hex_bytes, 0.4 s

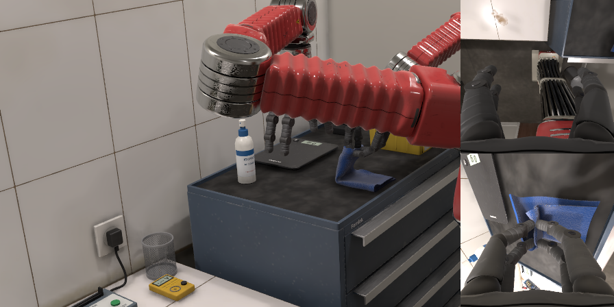R 274 545 1593, -40 85 33, 63 52 -58, 0, tips 18 -10 147, 18 5 146, -18 6 145, -18 -10 147. L 103 395 1254, 0 100 0, 66 0 75, 126, tips 18 74 147, 18 -74 147, -18 -74 147, -18 74 147. Camera 629, -3 32 95, 100 8 0

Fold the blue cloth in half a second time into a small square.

819B078E98327F67B7FED8008008008008008008008008008008008007FF800800800800800000800800800800800800800800800800800800
